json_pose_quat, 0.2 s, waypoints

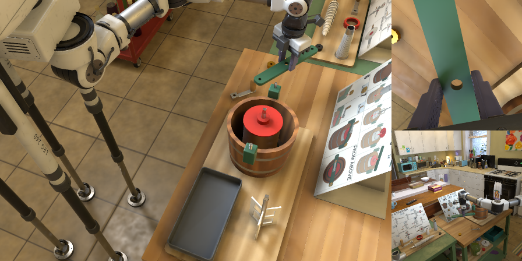R 770 271 150, 0 0 -100, 71 -71 0, 36. Camera 687 -621 987, -15 57 -81, 98 18 -5
{"arm": {"position": [0.770, 0.271, 0.150], "rotation": [0.000, 0.924, 0.382, 0.000], "gripper": 0.036}}

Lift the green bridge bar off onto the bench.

{"arm": {"position": [0.771, 0.272, 0.090], "rotation": [0.000, 0.943, 0.333, 0.000], "gripper": 0.000}}
